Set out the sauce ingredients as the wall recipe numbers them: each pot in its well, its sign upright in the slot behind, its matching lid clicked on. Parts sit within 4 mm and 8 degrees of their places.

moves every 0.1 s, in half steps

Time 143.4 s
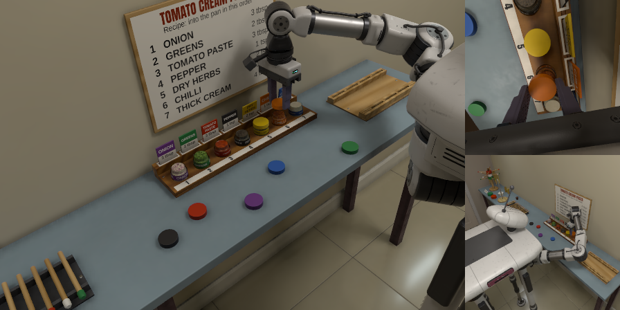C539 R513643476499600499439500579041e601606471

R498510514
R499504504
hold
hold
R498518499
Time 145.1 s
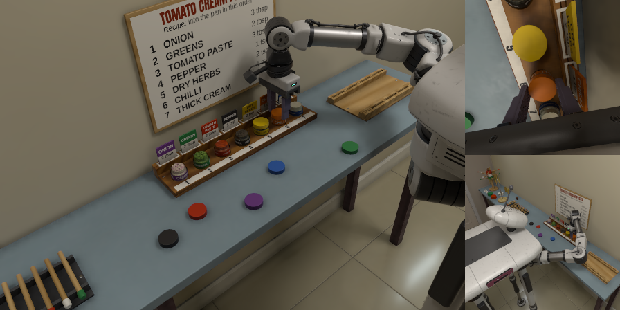C539 R512652478499600501439499579041e602611472

R500506500
R500494500
R500486500
R500486500
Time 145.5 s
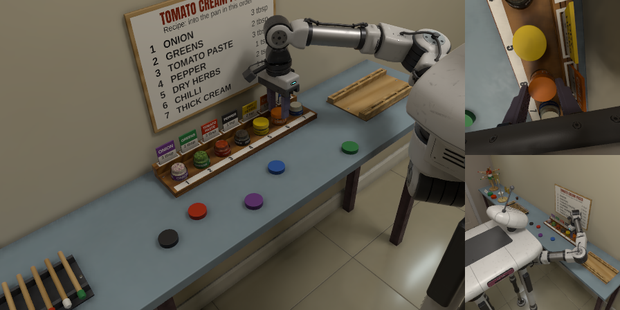C539 R512651478500600500439500579041e602610472

hold
hold
R500506500
R500512500500500500510
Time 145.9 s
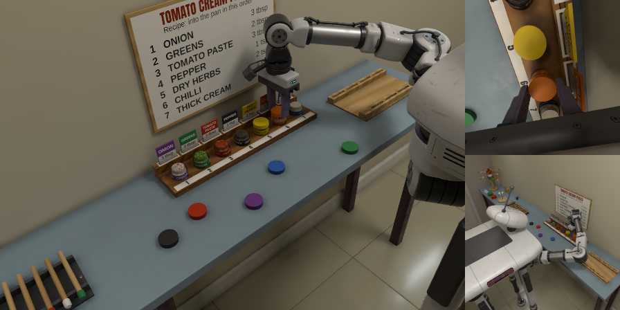C539 R512650478500600500439500579041e602610472

R500512500500500500508
hold
hold
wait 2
R500498500
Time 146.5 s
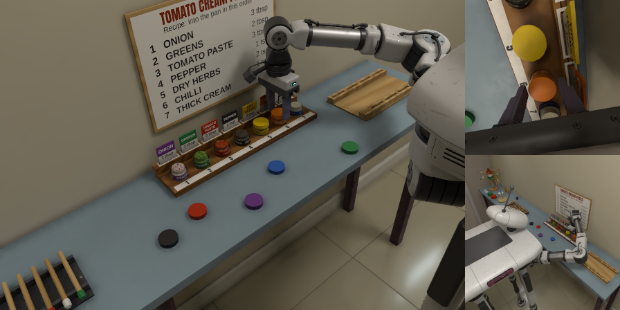C539 R512652478500600500439500579049e602611472

R500486500
R504474498500500500509
R519472487e516478490
R537476474e541466480
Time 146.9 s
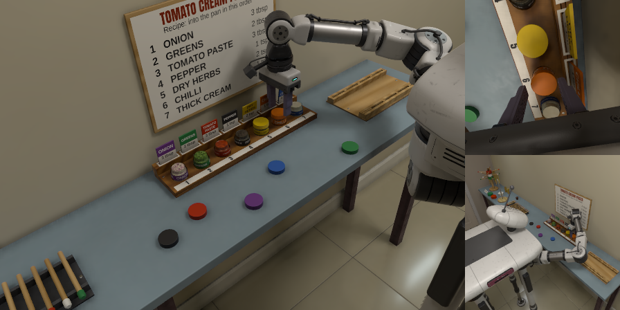C539 R513648478500600500439500579049e603608472

R560484457e566458468
R576492447e580474464
R584496441e586492463
R585498439
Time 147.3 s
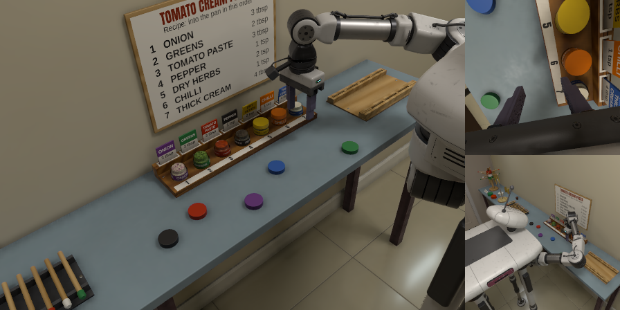C539 R528646467500600500439500579058e618603465

R585500439
R584502441
R581508444e583498442
R577518446e579488431
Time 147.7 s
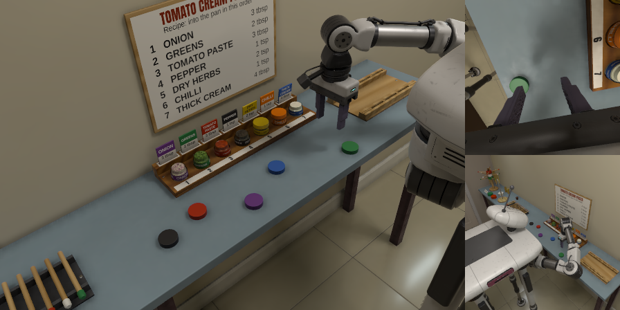C539 R546646455500600500439500579058e635605455

R561530455e566502443
R543540469e547520464
R523540483
R511532491
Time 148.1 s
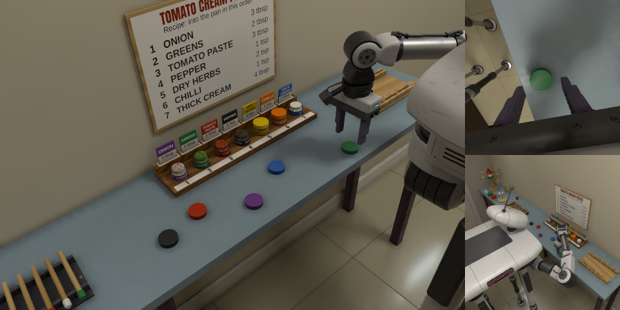C539 R555653448500600500439500579058e646607446

R503518497
hold
hold
R502520501
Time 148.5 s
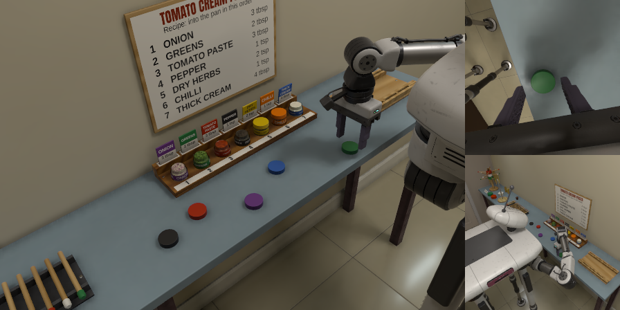C539 R556656447500600499439501579058e646608446

R500538503500500500460
R499534502500500500460
R500514500500500500460
R500504500
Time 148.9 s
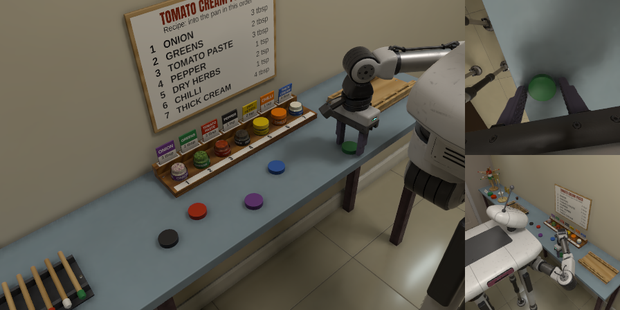C539 R556661448500600499439501579045e646610447

R500502500500500500460
R500502500500500500490
R500502500500500500490
R500500500500500500490
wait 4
R500496500
R500486500
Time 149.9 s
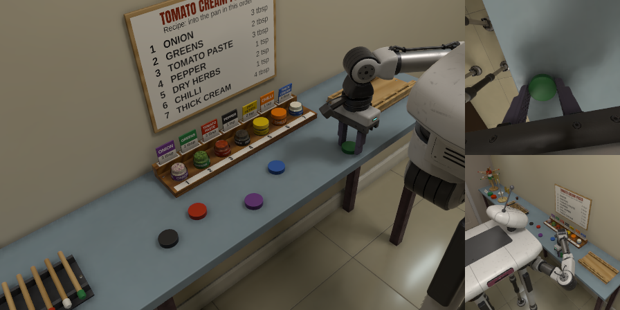C539 R556661448500600499439501579041e647610447

R497468500
R490454499
R476442497
R459440496
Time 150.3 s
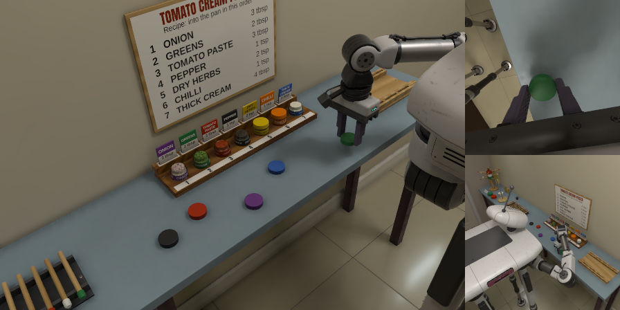C539 R554652447500600499439500579041e644606448

R437450493
R420466491
R404480490e405448541
R394490490e398452540
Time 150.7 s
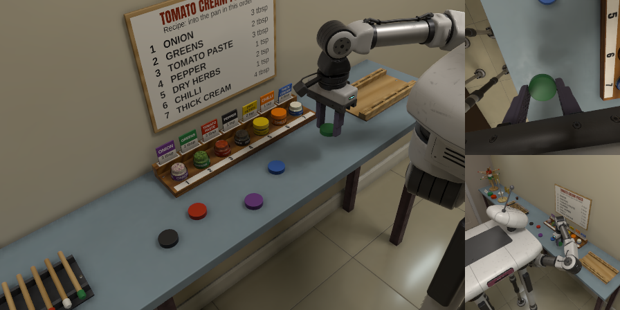C539 R538644445500600499439501579041e627595456

R390494488e385478548
R390496488e383502551
R390496488e383498538
R390496488e384494526
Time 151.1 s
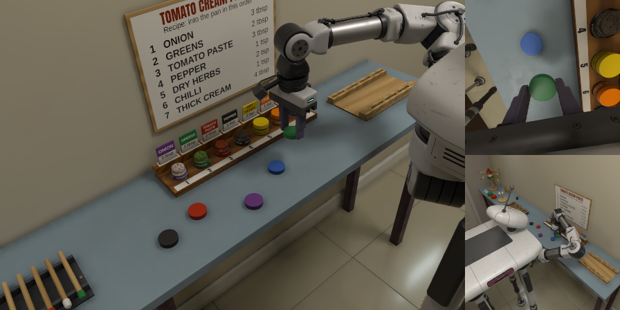C539 R515643443501600499439501580041e603592465

R390494488e381514526
R390496488e384520520
R392498490e391508505
R393496488e393496491
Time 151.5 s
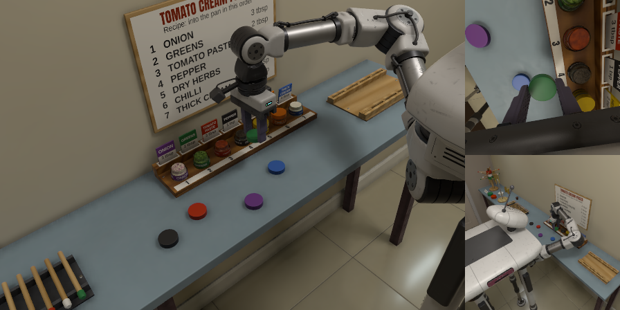C539 R495642441500600499439501579041e578593468

R390496488e397496484
R390496488
R397500489
R409506492
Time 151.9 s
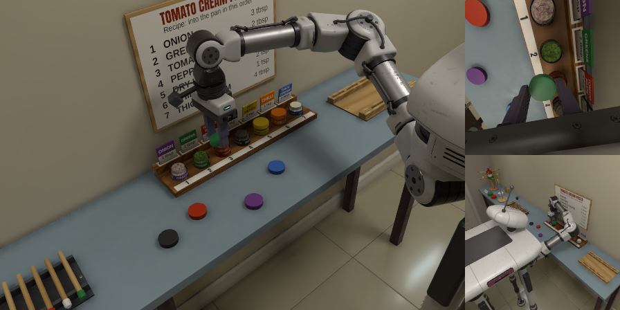C539 R472641438500600499439501580041e556594464

R435512496
R462514498
R486510501
hold
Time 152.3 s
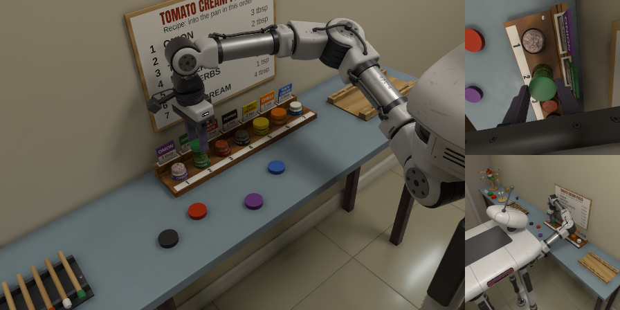C539 R460643437500600500439500580041e547596462

hold
R500500500
R500502500
R500518500
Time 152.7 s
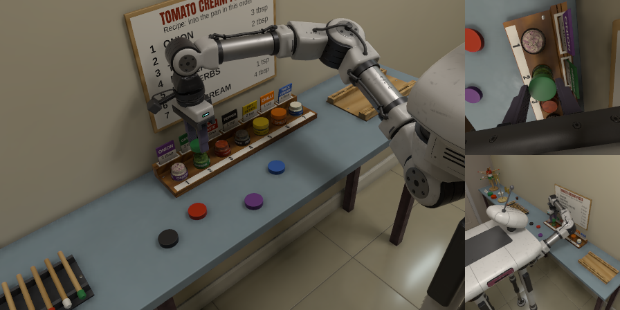C539 R460644437499600500439500580041e547596462

R500534500e500512506
R499536502e503510505
R500526500
R502518501
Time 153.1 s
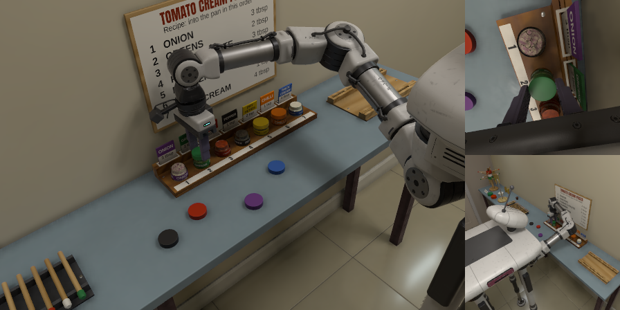C539 R460650437500600500439500580041e547598463

R500518500
R500518500
R500524500
R500530500
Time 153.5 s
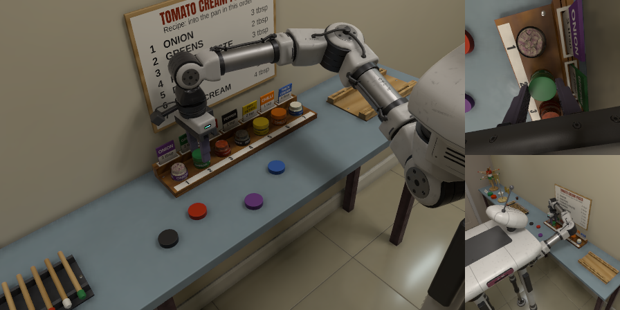C539 R460651437499600500439500580041e547599463

R500538500
hold
R500536500
R500522500
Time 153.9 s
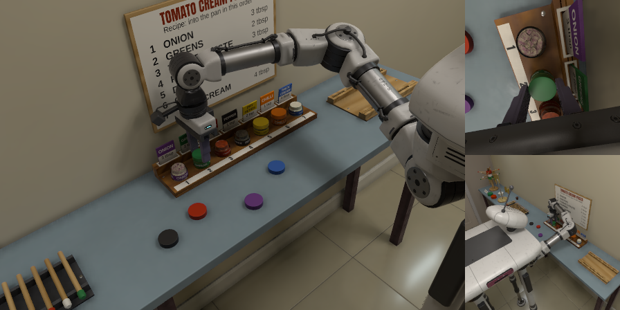C539 R460651437498600500439499580041e547600464

R500506500
R500496500
R501488501
R500486500
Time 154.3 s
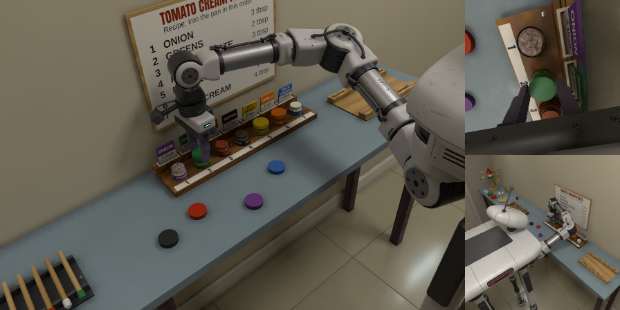C539 R460651437500600500439500580041e547599463

hold
hold
hold
R500506500e501496499
R500512500500500500510
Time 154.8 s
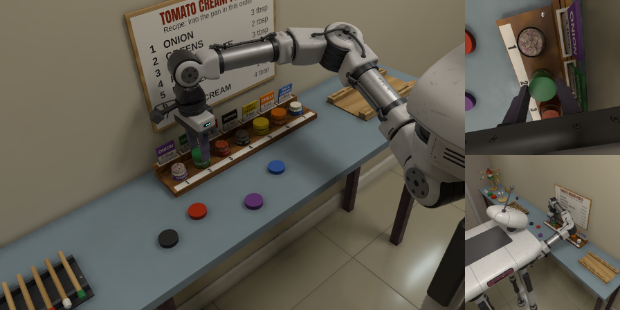C539 R460651437500600500439500580041e547599463

R500510500500500500508
hold
hold
hold
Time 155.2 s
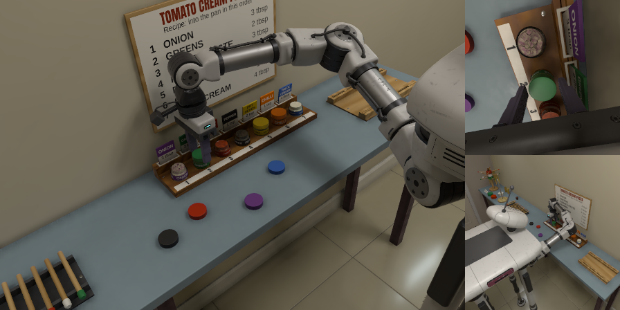C539 R460651437500600500439500580049e547599463

hold
R500498500
R500488500
R500478497500498500509
R500474479500492500500
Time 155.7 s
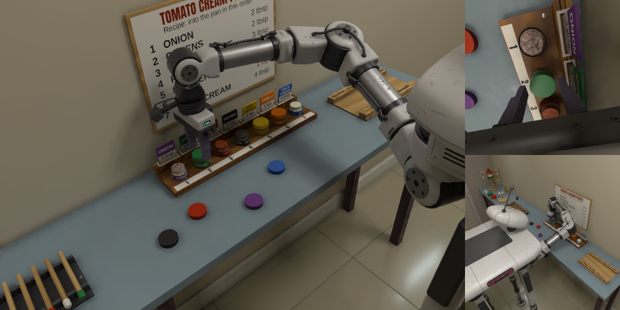C539 R460649437499600500439500579049e547598463

R500476455500484500500
R500484431500474500500
R500492415500468500500e473490482
R500498412500464500500
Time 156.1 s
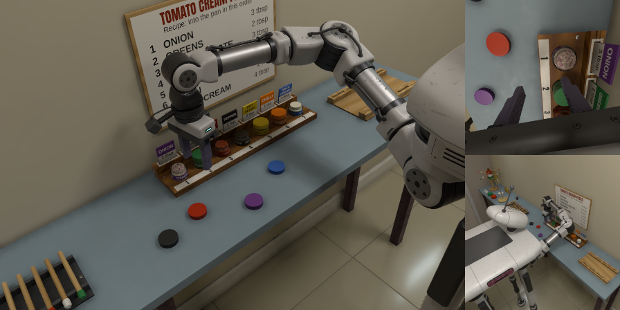C539 R460645421500600500425500566058e544596460

R500500412500464500500
R500508415499466499500
R499518419498468499500
R500530431500472500500
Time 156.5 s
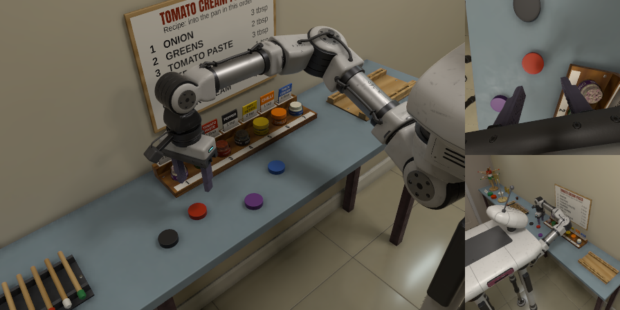C539 R460648404500600500411500545058e536597456

R500540449500478500500e475512489
R501540472500488500500
R501532487
R501518496
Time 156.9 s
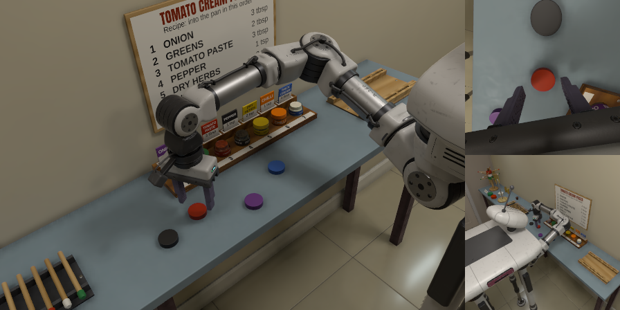C539 R461655398500600500408500538058e532600454

hold
hold
R497520500
R497538500499500502460
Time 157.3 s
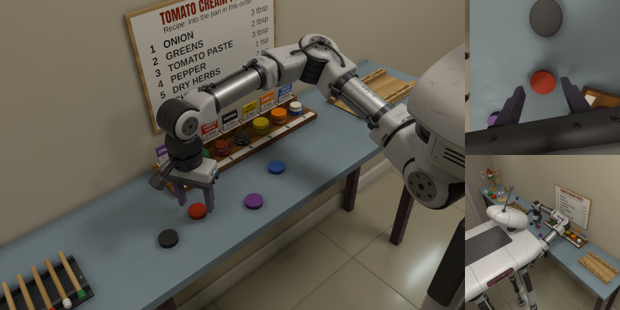C539 R460658398500600500408500539058e532601455

R497534500499500502460
R499514502500500500460
R500504500500500500460
R501502498500500500490
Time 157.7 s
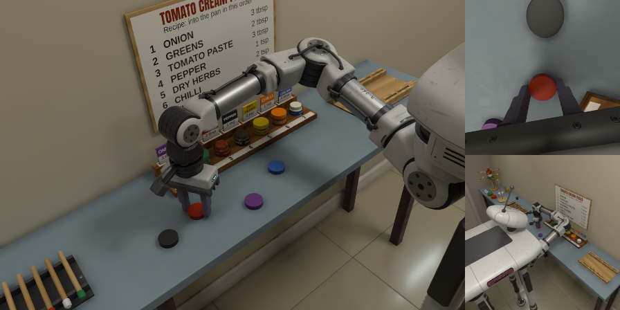C539 R460661399500600500408500539041e531603455

R501502498500500500490
R501502498500500500490
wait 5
R500496500
R500488500
R500468503500504500500
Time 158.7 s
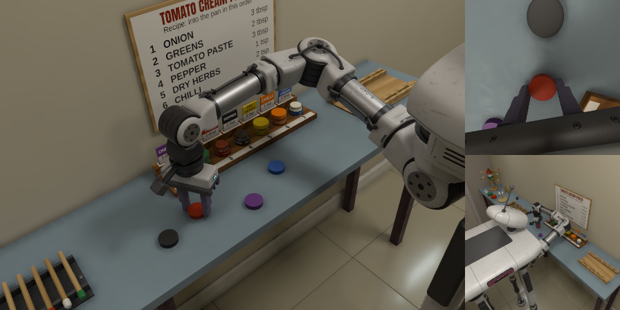C539 R460660398499600499408500539041e531603455

R503452508500510500500e510472495
R507440522500516500500e521466500
R511438539500520500500e532466507
R517448563499524499500e542476516
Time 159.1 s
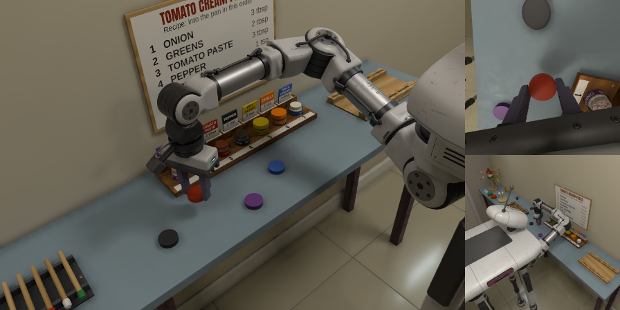C539 R461649403499600499412499548041e536597456

R521460579500528497500e554482524
R526476595501532498500e561488527
R528484602500532500500e564494530
R529492606500530500500e566498528
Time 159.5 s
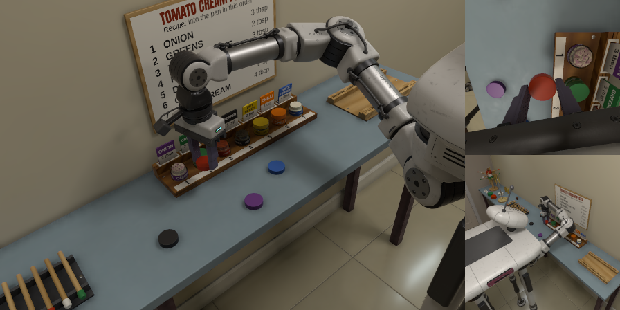C539 R466642421499600499424500566041e548594461

R528494605500530500500
R527498599501526498500
R525500589501520498500
R518508564
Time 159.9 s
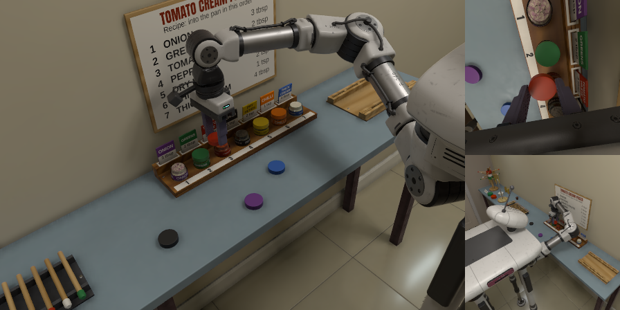C539 R472642442500600499438501578041e559595466

R509512538502504501500
R504510517
hold
hold
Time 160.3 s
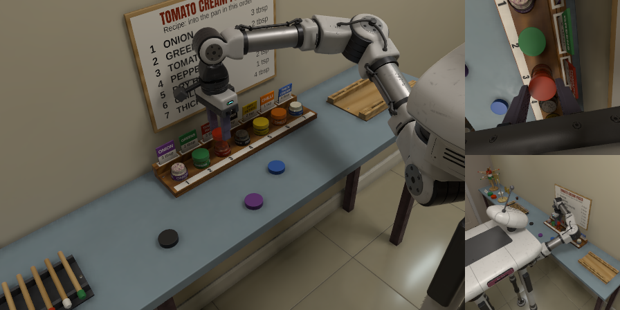C539 R473644447499600500439500579041e562597467

hold
R498518499
R497534497e499510504
R497536497e499510504
